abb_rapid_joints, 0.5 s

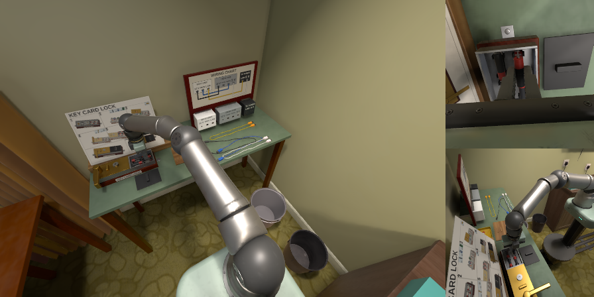R joints 0 73 46 46 -46 74 -56, 724 197 858, 0 0 -100, -100 2 0, 12. Torso joints 518. Camera 4 112 1531, 62 -32 -72, -47 -88 0
MoveAbsJ [-0.3,73.1,46.1,45.8,-46.0,74.0,-56.0], vmax, fine, tool0;
g_MoveTo 12.2;
Set_torso [518.5];

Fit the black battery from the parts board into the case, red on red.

MoveAbsJ [0.0,74.4,47.5,45.6,-47.9,73.7,-56.6], vmax, fine, tool0;
g_MoveTo 0.1;
